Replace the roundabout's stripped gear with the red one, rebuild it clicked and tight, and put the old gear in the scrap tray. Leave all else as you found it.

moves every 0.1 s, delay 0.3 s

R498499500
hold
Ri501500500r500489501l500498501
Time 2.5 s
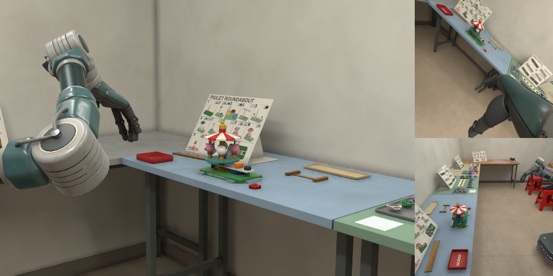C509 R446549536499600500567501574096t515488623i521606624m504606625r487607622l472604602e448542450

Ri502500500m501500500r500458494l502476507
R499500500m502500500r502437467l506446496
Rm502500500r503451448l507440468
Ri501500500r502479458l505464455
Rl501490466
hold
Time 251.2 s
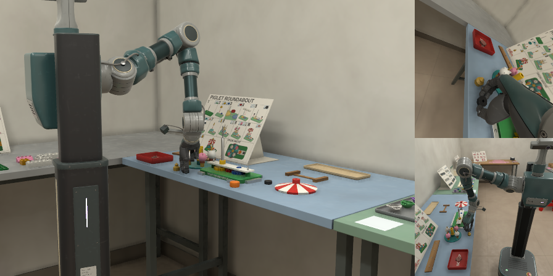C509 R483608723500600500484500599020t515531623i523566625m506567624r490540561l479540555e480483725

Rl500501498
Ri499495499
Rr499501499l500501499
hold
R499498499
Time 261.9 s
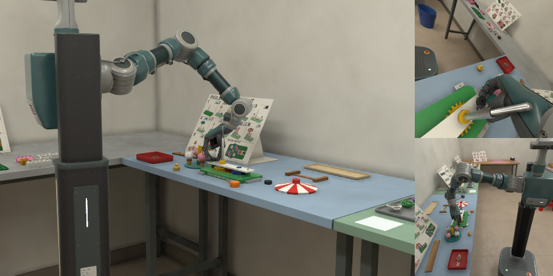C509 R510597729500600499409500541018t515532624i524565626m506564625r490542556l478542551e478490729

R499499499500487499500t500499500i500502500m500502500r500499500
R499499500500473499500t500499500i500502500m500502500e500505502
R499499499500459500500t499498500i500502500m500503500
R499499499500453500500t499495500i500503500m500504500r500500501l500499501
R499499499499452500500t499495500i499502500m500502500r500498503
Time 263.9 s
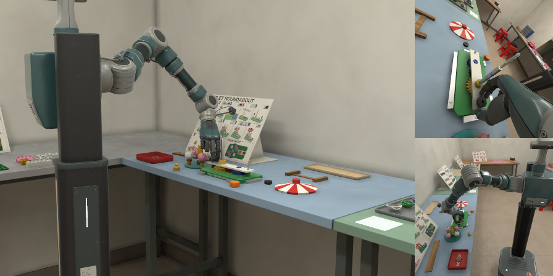C509 R510597729500600500513500401031t515524625i524570626m507570625r490540566l479539559e449488742

Rt500505500i500494500m500495500
Rt500501500i500498500m500499500
Rt501507498i499496499m500497499r500500499l500500499
Rt501514495i499493497m499494497r500500497l500500498
Rt502517494i499491496m499492496l501500497
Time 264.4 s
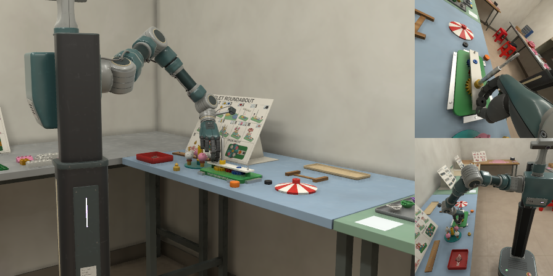C509 R510597729500600500512500401020t515530624i524564626m507566626r490540566l479539559e449488742

R499499499500503500500t501516495i499491497r500500497
R499499498500522500500t501516495i498490497m500491497r500500497l501501497
R500499498500543500500r500500497
R500499498501554501500r500500497l500500498
R500499498501557501500m500492497r500501497l500500498
R500499499501559501500e543508483
R500499499501559500500
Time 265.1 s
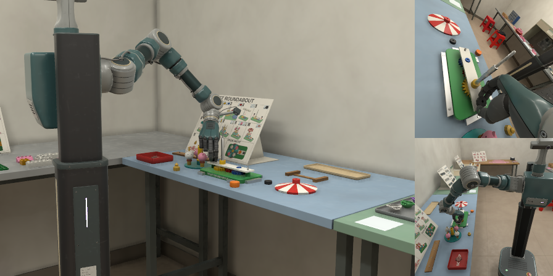C509 R510597729501600500471500404018t514531624i524563625m506565625r490540561l479540555e459491740

R499499499501558500500t503516495r500501498l500501499
R500499499501558501500
R500499499501558501500
R500499499501554500500r499501499l500501499
R500499499501534500500
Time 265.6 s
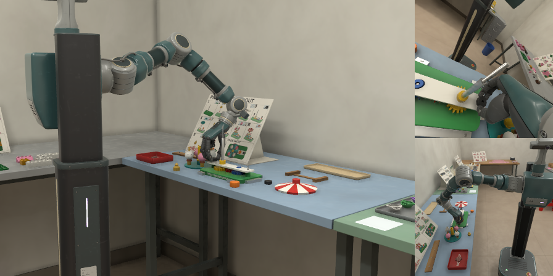C509 R510597729501600500402500479019t514531624i524563625m506565625r490541557l479540552e476492732

R500499500501513500500
R500499500
hold
Rt502512497i499493498m500494498
R500498500500498499500t501504499i500497499m500498499
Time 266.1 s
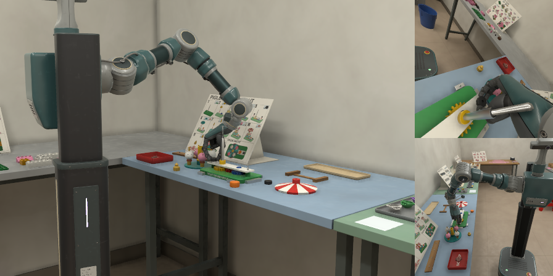C509 R510597728500600500409500541019t515531624i524564625m506565625r490542556l478541551e479490729

R500498499500496499500t500499500i500501500m500501500
R500499499500493500500t500499500i499501500m500501500
R499499499500486500500t500498500i499501500m500501500
R499499499500468499500t499498500i500502500m500502500
R499499499500450499500t499497500i500503500m500503500
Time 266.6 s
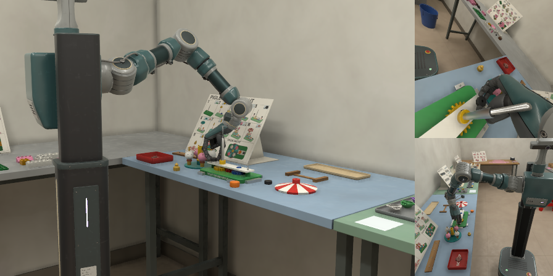C509 R510597729500600500407500537022t515529624i524566626m506567625r490542556l478541551e479490729

R499499500499441500500
R499499500499439500500t500498500m500501500r500499501l500499501
R498500499500439499500t500498500r500499504l500499504e473502516
R498500499500439499500l500499503
R498499499499439500500r500499507l501499506
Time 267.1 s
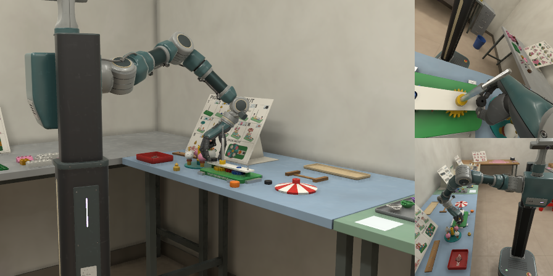C509 R510596729500600500411500454029t515526624i524569626m506570625r490542557l478541551e471493735

R499499499499441500500l501499504
R499499498499451499500r500500504l501499504
R499499498499464499500r500500502e477493504
R499499498500481499500
R499500499500493500500
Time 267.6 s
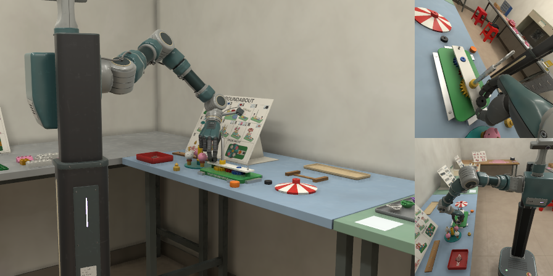C509 R510596729500600500495500400030t515525624i524569626m506570625r490540565l479539558e452489742

R500500499
hold
Rt500502500i500496500m500497500
Rt500504500i500494500m500495500
Ri500494500m500495500
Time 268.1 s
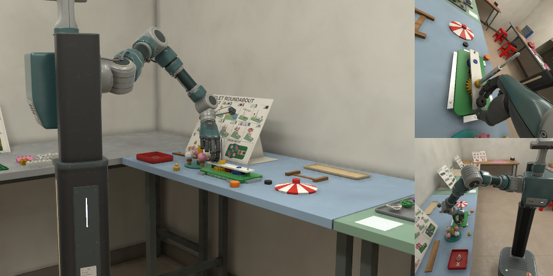C509 R510597729500600500513500401030t515525624i524569626m506570625r490540566l479539559e449488742

Rt500504501m500495500
Rt500499500m500499499
Rt501506498i499495498m500497498r500500499l500500499
Rt502512496i498492497m500494497r500500497l500500498
Rt502517495i498490497m499492497l501500497
R499499499500504500500r500500497l501501497
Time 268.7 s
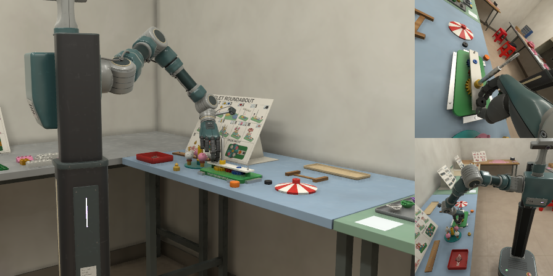C509 R510597729500600500512500401021t515528624i524564626m507565625r490540565l479539559e449488742

R500499499500523500500r500500497
R500499499501543500500t502515496i498490497l501501498
R500499498501554500500r500500497l500500498
R500499498501557501500
R500499499501558501500r500501497l500500498
R500499499501558501500
